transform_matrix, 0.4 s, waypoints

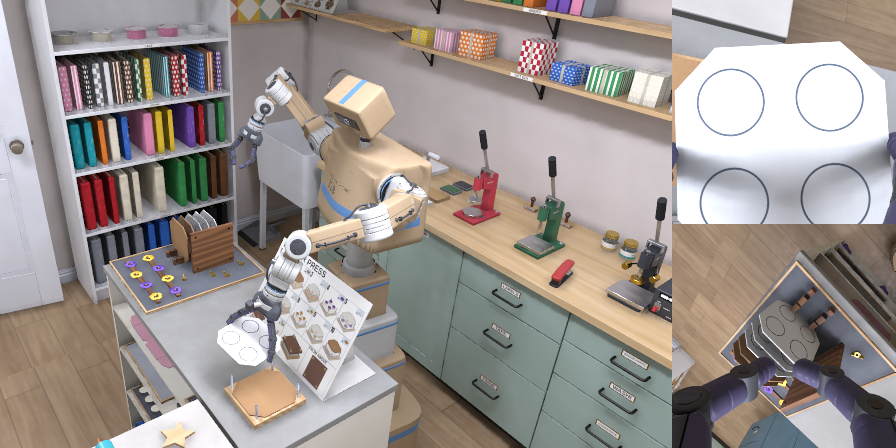R 340 -356 1187, 42 -8 -91, -68 64 -37, 12, tips 0 -14 146, 0 14 146. L 586 381 996, 44 -6 -90, 34 -91 22, 126, tips 0 81 143, 0 -83 142. Base. Camera 1018 1547 2031, -44 -76 -48, -88 48 5
right matrix: -0.605 -0.679 0.416 0.340 -0.768 0.635 -0.079 -0.356 -0.210 -0.367 -0.906 1.187; gripper: 0.012; thumb: 0.000 -0.014 0.146; index: 0.000 0.014 0.146
left matrix: 0.834 0.338 0.436 0.586 0.401 -0.914 -0.059 0.381 0.378 0.224 -0.898 0.996; gripper: 0.126; thumb: 0.000 0.081 0.143; index: 0.000 -0.083 0.142
base: 0.000 0.000 0.000

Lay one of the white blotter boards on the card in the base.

right matrix: -0.599 -0.686 0.412 0.339 -0.773 0.630 -0.075 -0.356 -0.208 -0.363 -0.908 1.186; index: 0.000 0.015 0.146
left matrix: 0.917 0.188 0.352 0.582 0.189 -0.981 0.031 0.457 0.352 0.038 -0.935 0.966; thumb: 0.000 0.077 0.144; index: 0.000 -0.075 0.145
